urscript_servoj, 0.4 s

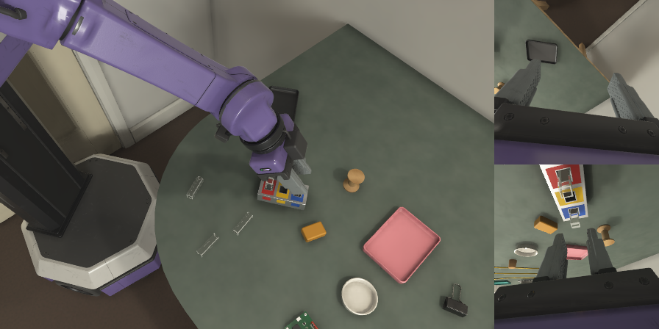R joints 127 -19 10 78 -19 -23 50, 665 -64 84, 52 -1 -85, 1 100 0, 30. L joints 156 7 4 91 13 -77 27, 529 255 257, 0 0 -100, 0 100 0, 94. Torso joints 712. Camera 638 -384 660, -10 49 -87, 97 23 1
servoj([2.2163, -0.3310, 0.1707, 1.3542, -0.3361, -0.3967, 0.8722]) # right
rq_move(174) # right
servoj([2.7264, 0.1141, 0.0735, 1.5961, 0.2316, -1.3458, 0.4632]) # left
rq_move(0) # left
set_torso([0.712])

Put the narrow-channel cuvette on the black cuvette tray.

servoj([2.1869, -0.3457, 0.1542, 1.3448, -0.3448, -0.3727, 0.8802]) # right
rq_move(187) # right
servoj([2.7253, 0.1142, 0.0737, 1.5944, 0.2321, -1.3471, 0.4635]) # left
